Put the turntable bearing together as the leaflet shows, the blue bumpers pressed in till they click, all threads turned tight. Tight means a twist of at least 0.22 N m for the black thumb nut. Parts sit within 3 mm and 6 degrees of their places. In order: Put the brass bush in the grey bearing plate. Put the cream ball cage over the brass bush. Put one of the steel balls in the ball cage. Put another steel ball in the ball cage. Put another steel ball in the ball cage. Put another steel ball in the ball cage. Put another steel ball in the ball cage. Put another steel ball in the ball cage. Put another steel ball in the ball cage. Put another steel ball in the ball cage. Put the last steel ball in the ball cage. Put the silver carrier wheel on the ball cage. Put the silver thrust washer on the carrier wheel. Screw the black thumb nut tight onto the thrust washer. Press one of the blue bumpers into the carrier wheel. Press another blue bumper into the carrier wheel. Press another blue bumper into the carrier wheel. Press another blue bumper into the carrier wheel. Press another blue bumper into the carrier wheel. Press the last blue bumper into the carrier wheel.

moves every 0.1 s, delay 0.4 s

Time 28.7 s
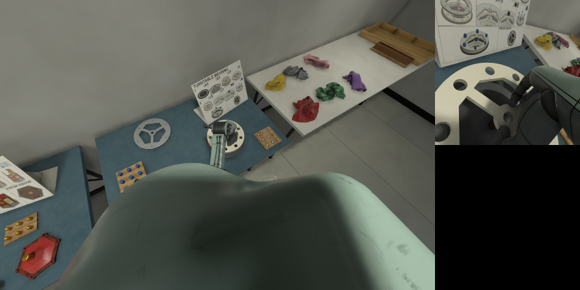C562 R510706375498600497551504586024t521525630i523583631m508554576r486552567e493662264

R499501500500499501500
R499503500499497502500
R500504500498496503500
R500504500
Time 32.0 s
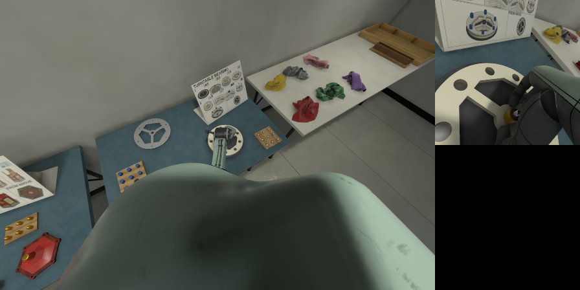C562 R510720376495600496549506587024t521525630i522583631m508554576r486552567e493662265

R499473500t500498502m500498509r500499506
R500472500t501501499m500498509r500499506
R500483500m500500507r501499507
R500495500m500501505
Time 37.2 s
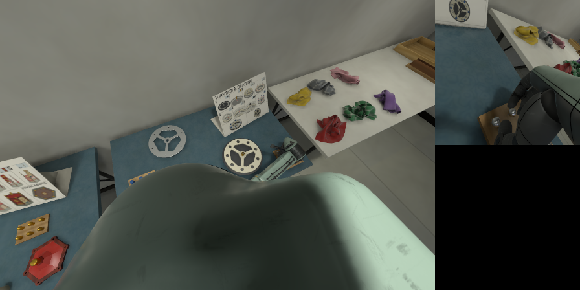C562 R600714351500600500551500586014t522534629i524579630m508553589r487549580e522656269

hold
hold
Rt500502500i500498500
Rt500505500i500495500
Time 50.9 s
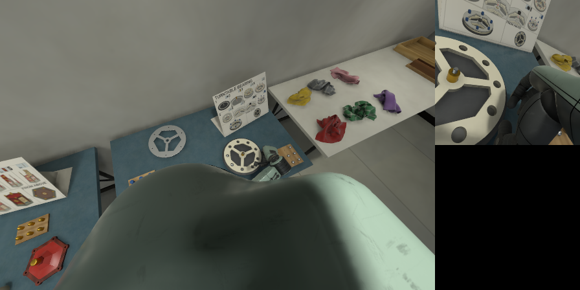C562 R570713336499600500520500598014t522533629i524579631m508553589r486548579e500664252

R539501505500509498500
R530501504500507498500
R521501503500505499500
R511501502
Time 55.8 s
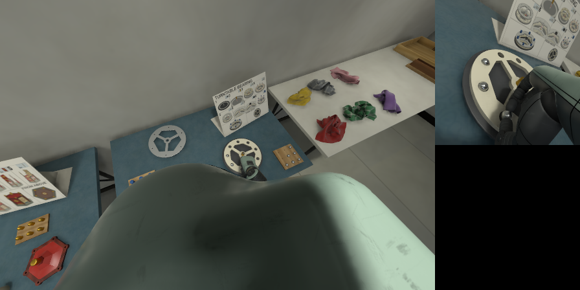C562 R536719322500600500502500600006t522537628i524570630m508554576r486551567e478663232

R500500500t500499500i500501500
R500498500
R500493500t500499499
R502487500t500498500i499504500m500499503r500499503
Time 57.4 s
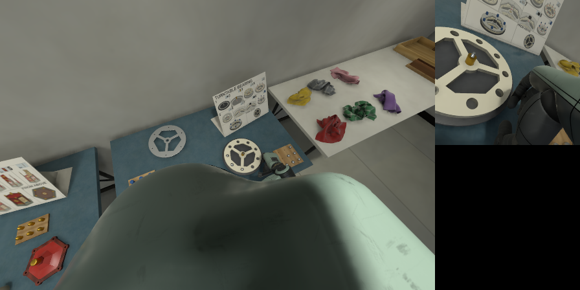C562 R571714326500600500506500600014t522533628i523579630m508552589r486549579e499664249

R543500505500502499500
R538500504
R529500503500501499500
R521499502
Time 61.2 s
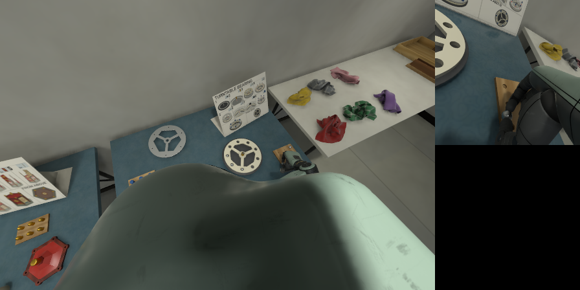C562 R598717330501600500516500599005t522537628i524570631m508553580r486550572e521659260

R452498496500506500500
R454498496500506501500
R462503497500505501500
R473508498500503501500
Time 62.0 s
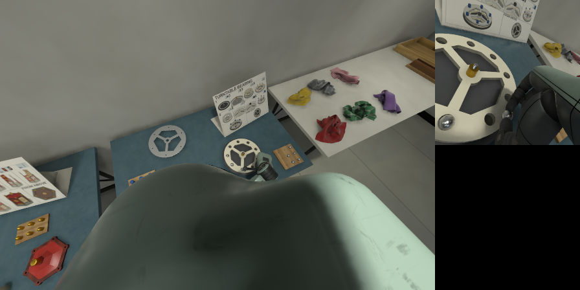C562 R557715326501600500535500594006t522537628i524570631m508554576r486551568e486664240

R500500500
hold
Rt500503499i501495498r500501499
R501501500t500501499i500498499r500501500
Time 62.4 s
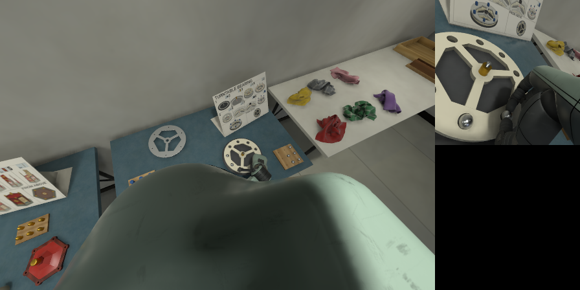C562 R553719326500600500536500593006t522537628i524570631m508554576r486551568e483664237

Rt500499500i500501500r500499500
R500500500r500499501
R499498500t500499500i500501500
R500493500t500499500i500501500
R502487501500501500500t500496500i499507500m500499505r500499504
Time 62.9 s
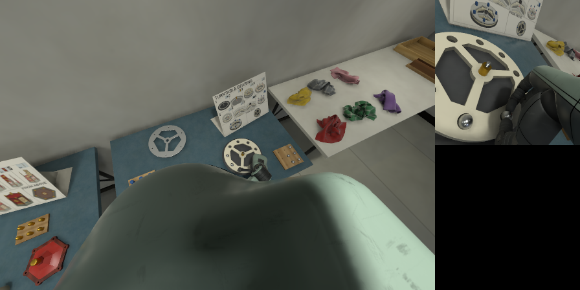C562 R553719326500600500536500593006t522537629i524570631m508554576r486552567e483664238

R514486504500502500500t500496500i499508500m500498508r500499506
R527490508500503500500t500498500m500498509r500499507
R538495512500505500500t500501500m500500507r500499507
R545499515500506500500m500501505
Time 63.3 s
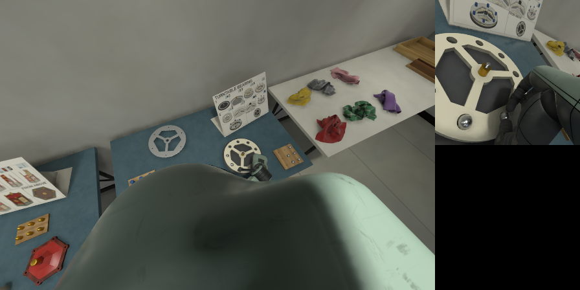C562 R553718326500600500536500593008t522536629i524571631m508554576r486551568e483664238

R546500515500505500500r500499503
R546500514500505499500
R546500514500506499500m500500501r500500501
R546500514500506499500
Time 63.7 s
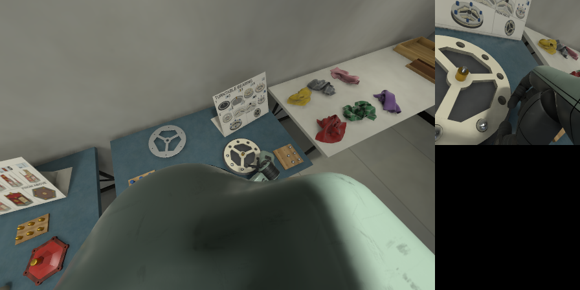C562 R564713329500600500541500591014t522532629i523579631m508551586r486549576e491664244

R546500515500506499500
R546501515500506499500
R543501513500505499500
R539500512501505499500
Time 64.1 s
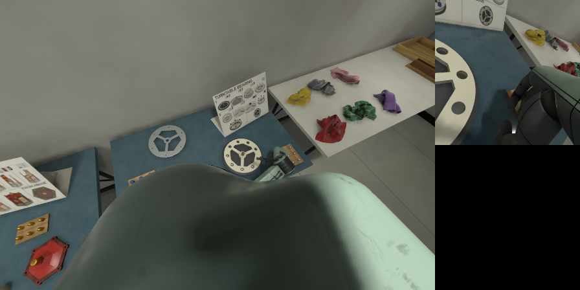C562 R585714336500600500548500588014t522533629i523579631m508552589r486548579e506662256

R530499510501504499500
R521499507500503499500
R511500503
R503500501
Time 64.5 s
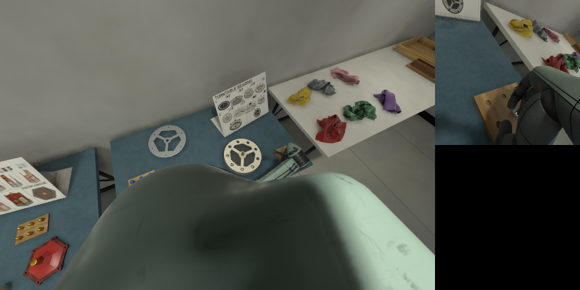C562 R605714342499600500555501583013t522534629i523579631m508552589r486548580e522657266

hold
hold
R500510500
R500520500
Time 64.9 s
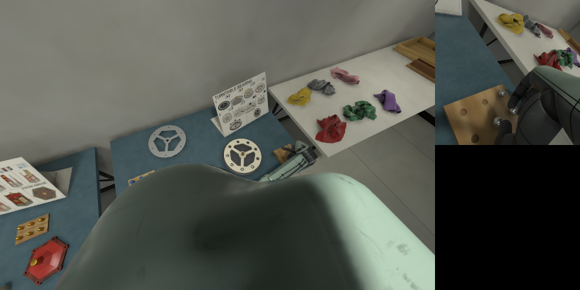C562 R615714346499600500559501581013t522534629i523579631m508552589r486548580e530653270

R500521500
R500516501
R500508500
R500502500
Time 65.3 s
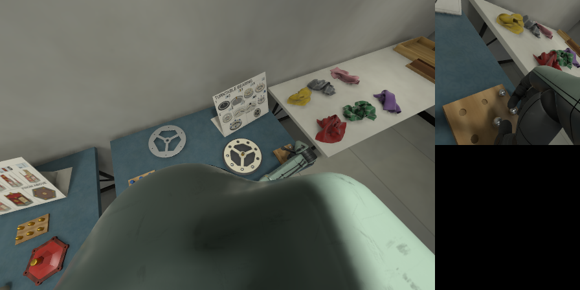C562 R615716346500600500559500581013t522534629i523579631m508552589r486548580e530653271

hold
hold
Rt500501500i500498500
Rt500505500i501495500
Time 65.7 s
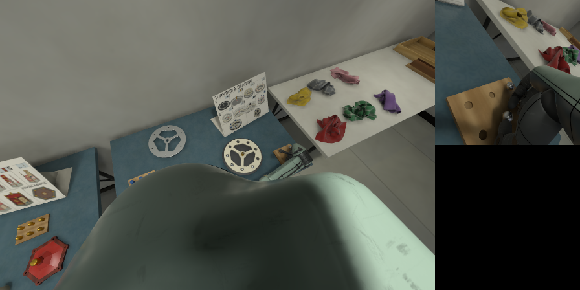C562 R615723346500600500559500581013t522534629i523579631m508552589r486548580e531652271

hold
Rt500499500i501495500
Ri500495500
R500500500i500495500
Ri500495500
Rt500502499i500499499
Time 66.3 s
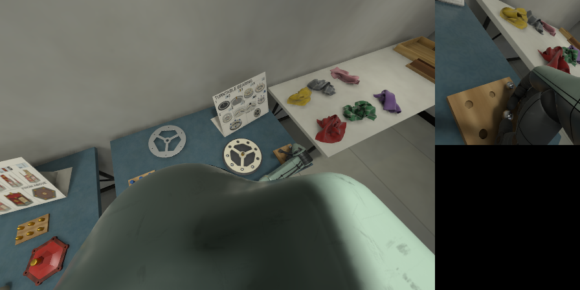C562 R615723346500600500559500581008t522537629i524575631m508552589r486548580e531652271

Rt500505499i500498498m500500497r500500497
Rt501506498i501496497m500500496r500500496
R500499500
R500493500t500505498i501494498m500500496r500500497
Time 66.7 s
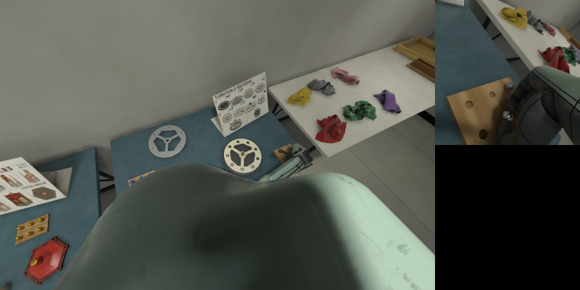C562 R615723346500600500559500581009t522534629i524570631m508552589r486548580e531652271

R498487500m500500496r500500497
R487485498m500500496r500500497
R474487496t500505498m500500496r500501497
R463492495i501494497m500500496r500501497
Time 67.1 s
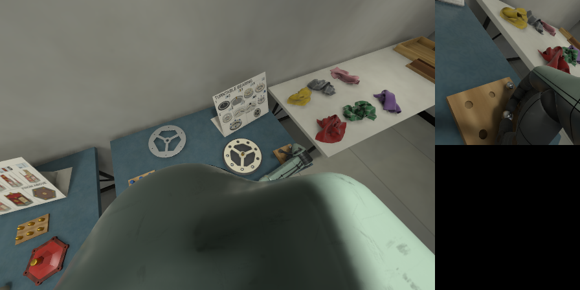C562 R615723346500600500559500581006t523537628i524570630m508552586r486548576e531652271

R456496495500500500500
R454498495t501505498m500501497r500501497
R454498495
R454498495
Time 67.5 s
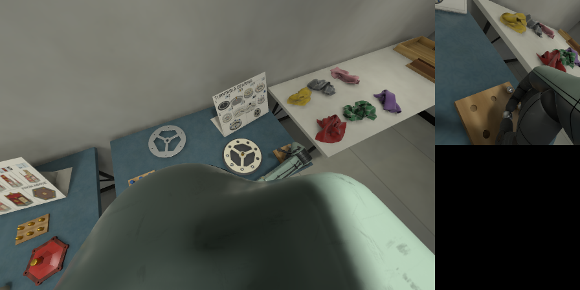C562 R609717345500600500559500581005t522537628i524570631m508552581r486549572e525655268

R454499494m500501499r500502498
R455499494
R457499495
R465503496
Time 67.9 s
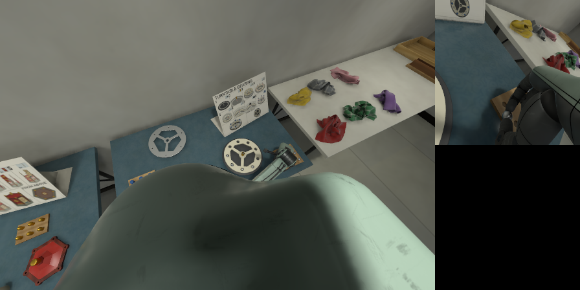C562 R590715343501600500559499580006t522537629i524570631m508553577r486550569e509661260

R475508497
R487511499
R496511500
R500506500
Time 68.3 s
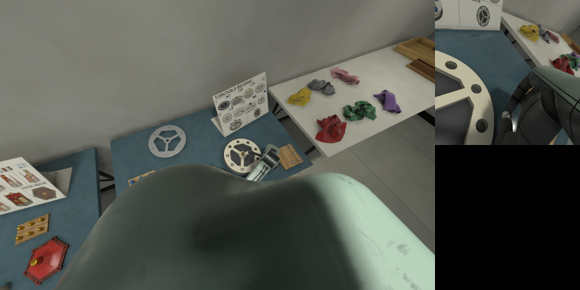C562 R570715340501600500559499580006t522537629i524570631m508554576r486552567e496664250

hold
R500500500
hold
Rt500504498i501496498
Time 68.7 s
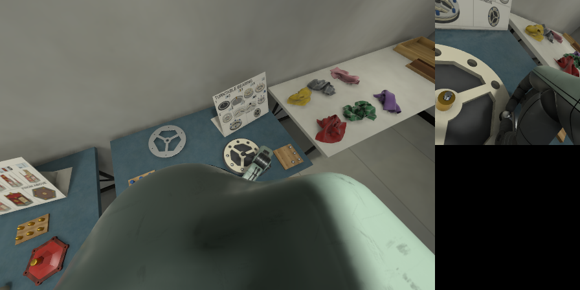C562 R563719339501600500559500581006t522537629i524570631m508554576r486552567e493664247

R500501500t500501499i500498499
Rt500499500i500501500
hold
R500499500t500499500i500501500
R500493500t500499500i500501500
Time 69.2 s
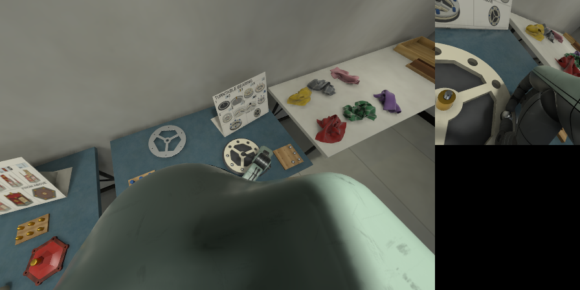C562 R563719339500600500559500581006t522537629i524570631m508554576r486552567e493664247

R503487500t500497500i499505500m500499503r500499503
R515486498t500495500i499508500m500498508r500497507
R529489497t500497500m500498509r500497508
R542495497t500500501m500499508r500498508
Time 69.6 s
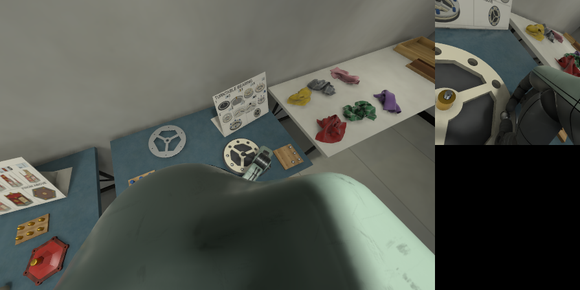C562 R563719339500600500559500581008t522536629i524571631m508554576r486552567e493664247

R549499496t500502500m500500506r500499506
R550500496
R550500496
R550500495r500500501
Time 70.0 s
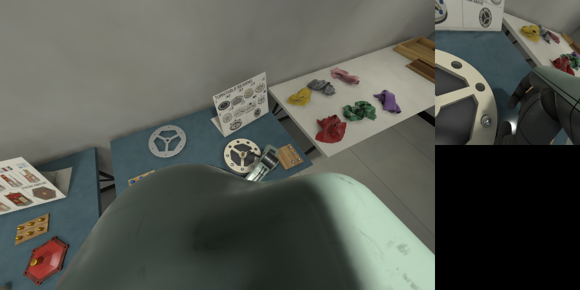C562 R572714339500600500559499581015t522532629i523579631m508552584r486549574e496664250

R549501495
R547501496m500500501
R543500497
R535499497
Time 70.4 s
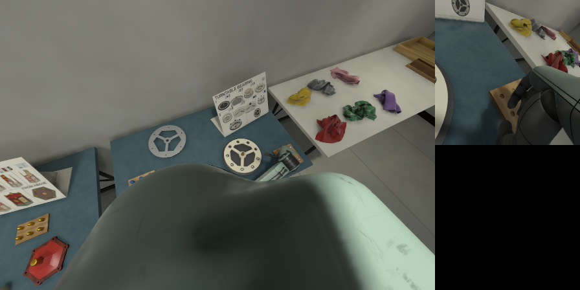C562 R595714337500600500559500581014t522533629i523579631m508552589r486548579e509662258

R525500497
R512500499
hold
R500499500
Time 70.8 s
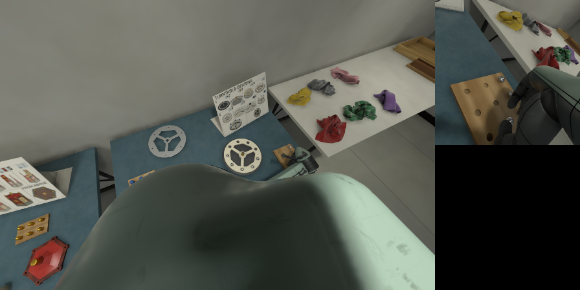C562 R615714335500600500559500581013t522534629i523579631m508552590r486548580e525656264

hold
R500501500
R500510500
R500519500
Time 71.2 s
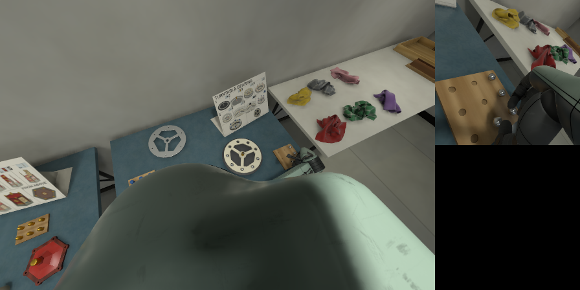C562 R620714335500600500559500581013t522534629i523579631m508552590r486548580e530654266

R500520501
R500516500
R499509500
hold
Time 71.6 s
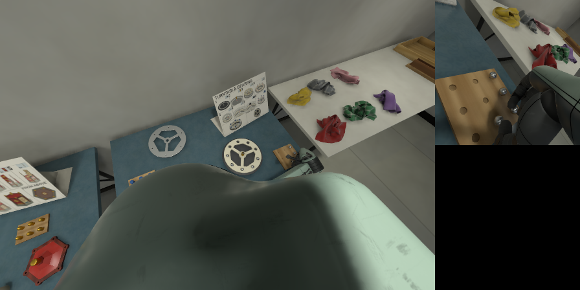C562 R620717335500600500559500581013t522534629i523579631m508552590r486548580e531654266

hold
hold
Rt500501500i500498500
Rt500505500i500495500
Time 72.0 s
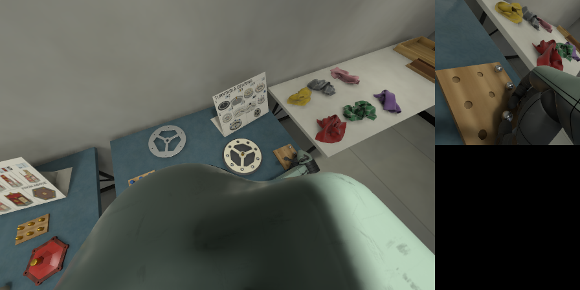C562 R620723335500600500559500581013t522534629i523579631m508552590r486548580e531653267

hold
Rt500499500i501495500
Ri501495500
Ri501495500
Ri500495500
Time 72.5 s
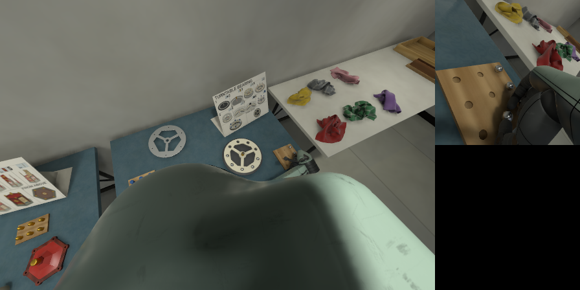C562 R620723335500600500559500581010t522536629i523576631m508552590r486548580e531653266

Rt500502499i500499499m500500499
Rt500504499i500498498m500500497r500500497
Rt501506498i501496497m500500496r500500496
R500498500m500500496
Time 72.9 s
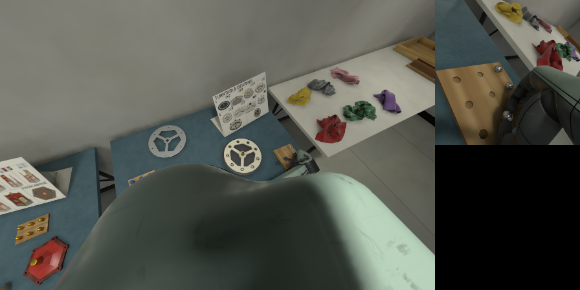C562 R620723335500600500559500581009t522534629i524571631m508552590r486548580e531653266

R500493500t501505498i501494498m500500496r500500497
R498487501m500500496r500500497
R485485505t500505499m500500496r500500497
R470487511t500505498m500500496r500501497
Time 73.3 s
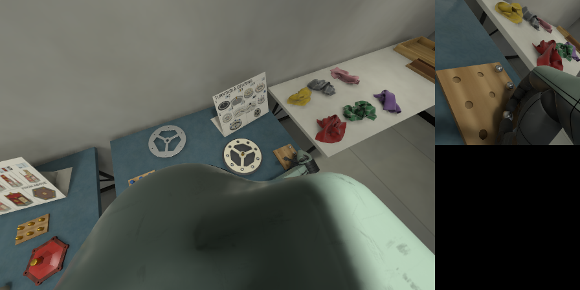C562 R620723335500600500559500581006t522537628i524570630m508552586r486548576e531653267

R458492515m500500496r500501497
R453496518
R451498519m500501497r500501497
R451498518
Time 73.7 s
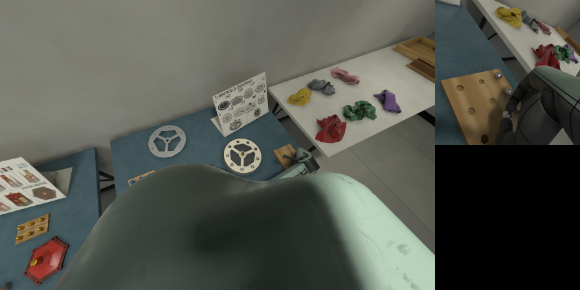C562 R615718336501600500559499581005t523537629i524570631m508552581r486548573e528655266

R451498518
R450498518m500501499r500502498
R450498519
R453498518
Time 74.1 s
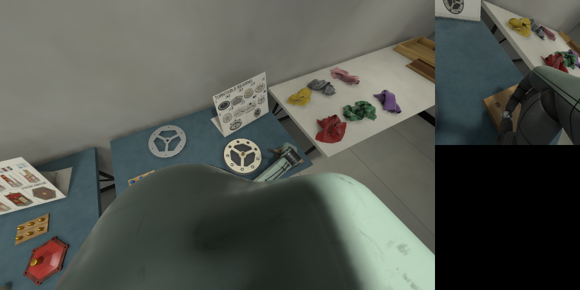C562 R594716344501600500559499580005t522537629i524570631m508553577r486550569e515660263

R461502515
R471508510
R485511505
R496511502
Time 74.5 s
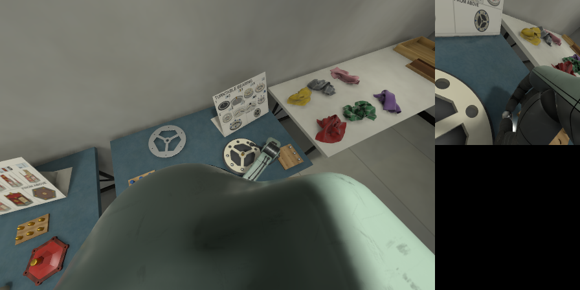C562 R572715353501600500559499580006t522537629i524570631m508554576r486552567e504662259

R500506501
hold
hold
R500500499t500504498i501495498
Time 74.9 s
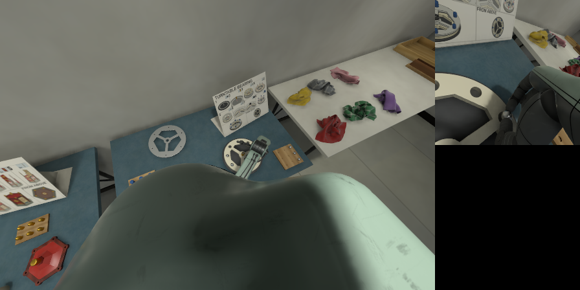C562 R562718356501600500559500581006t522537629i524570631m508554576r486552567e500663257

Rt500501499i500498499
Rt500499500i500501500
R500498500
R500492500t500499500i500501500
R502487500t500498500i499504500m500499503r500499503
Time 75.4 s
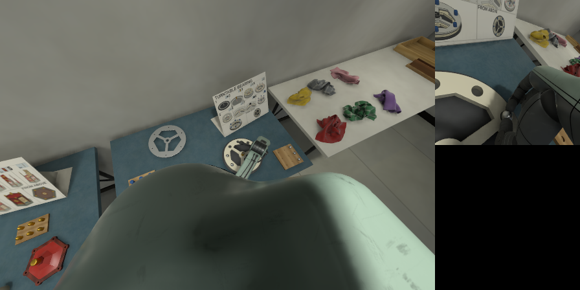C562 R562719356500600500559500581006t522537629i524570631m508554576r486552567e500663257

R514487499500501500500t500495501i499508500m500498508r500498506
R528489498500502500500t500496500m500498509r500499506
R539495496500503500500t500499500m500499508r500499507
R546499496500503500500m500501506r500499506
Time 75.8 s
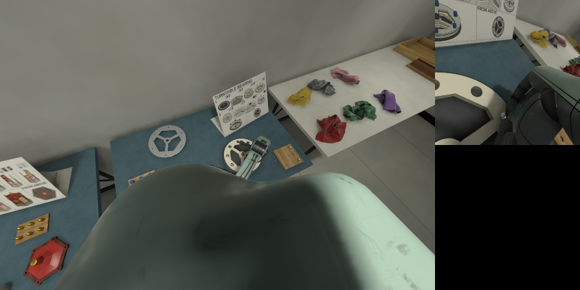C562 R562718356500600500559499581008t522536629i524571631m508554576r486552567e500663257

R548501495500504500500r500498505
R548500495500504500500t500501500r500499503
R548500495500504499500m500500501
R548500496500504499500
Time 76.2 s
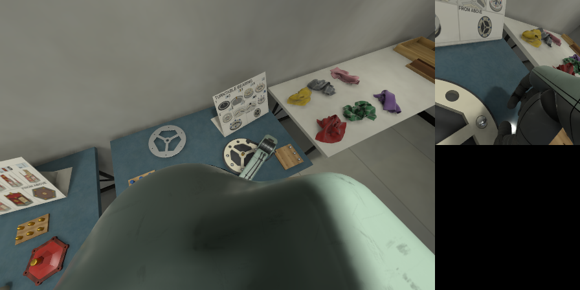C562 R573713355500600501561499579014t522532629i523579631m508552585r486550574e504662261

R547500496500504499500
R547500495500504499500
R544500495500504499500
R540500496500503499500
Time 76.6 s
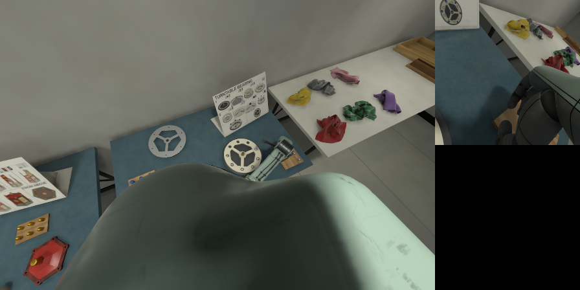C562 R595714353500600500566500575014t522533629i523579631m508553589r486549579e516658268

R532500497500502499500
R523500498500502499500
R511500499
hold
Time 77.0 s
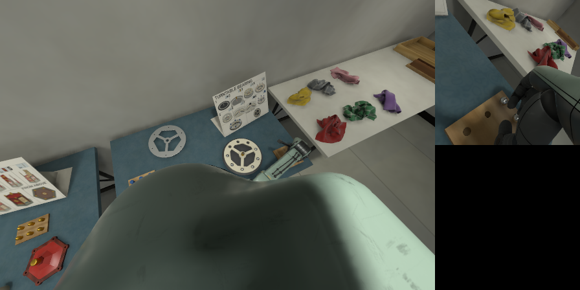C562 R615714351500600500570500571014t522533629i523579631m508552589r486549579e530652274

hold
hold
hold
R500510500
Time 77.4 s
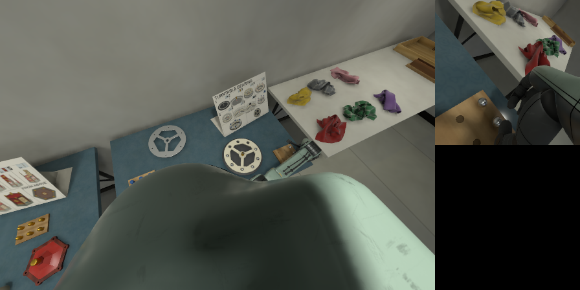C562 R626714350500600500572500569014t522533629i523579631m508552589r486549579e537647277

R500520500
R500521501
R500516501
R500509500
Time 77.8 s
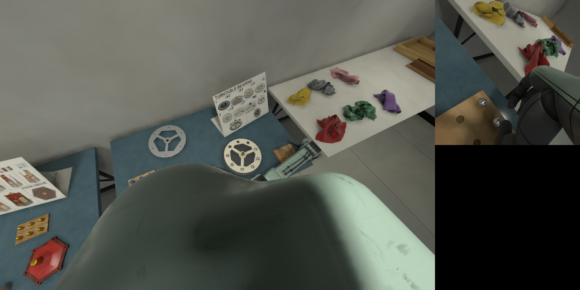C562 R626714350500600500572499569014t522533629i523579631m508552589r486549579e537647277

hold
hold
Rt500502500i500498500
Rt500505500i501495500
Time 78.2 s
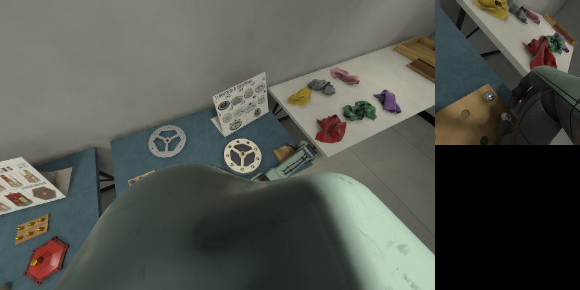C562 R626722350500600500572500569014t522533629i523579631m508552589r486549579e539646278

Ri501495500
Rt500499500i501495500
Ri500495500
Ri500495500
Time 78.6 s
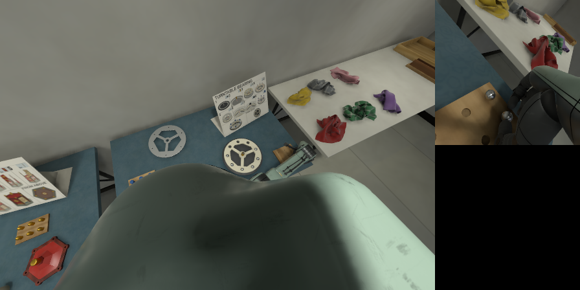C562 R626723351500600500572499569012t522534629i523578631m508552589r486549579e539646278

Rt500500499i500499499
Rt500503499i500498498m500500499r500500499
Rt501506498i501497497m500500496r500500496
Ri501496498
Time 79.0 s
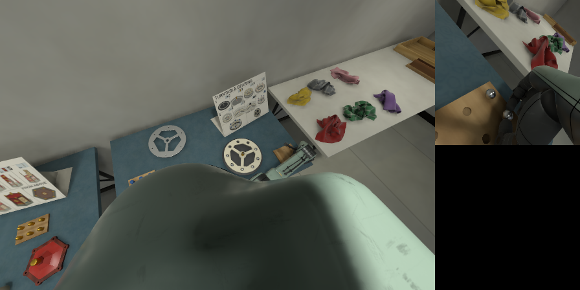C562 R626723351501600500572499569009t522535629i524572631m508552589r486549579e539646278

R500499500t501506498i501495498m500500496r500500496
R500493500m500500496r500500497
R497487501i501494498m500500496r500500497
R486485503m500500496r500501497
